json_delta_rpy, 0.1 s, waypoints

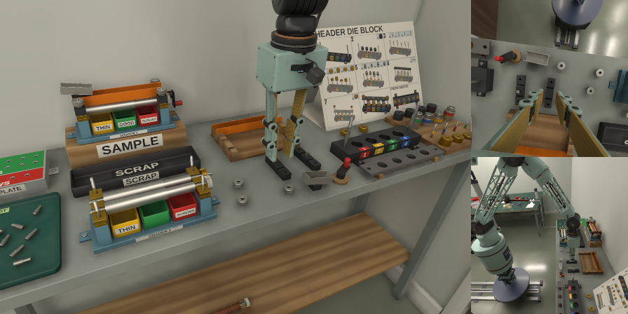R 778 -160 65, 0 0 -100, 0 100 0, 34. Base. Camera 235 219 472, 75 -36 -56, -42 -91 3

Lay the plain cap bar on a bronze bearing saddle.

{"arm": {"position": {"x": -0.6, "y": 0.3, "z": -13.5}, "rotation": {"roll": -0.1, "pitch": 0.0, "yaw": -0.1}}, "base": {"forward": -0.4, "left": 0.0, "turn_left": 0.0}}
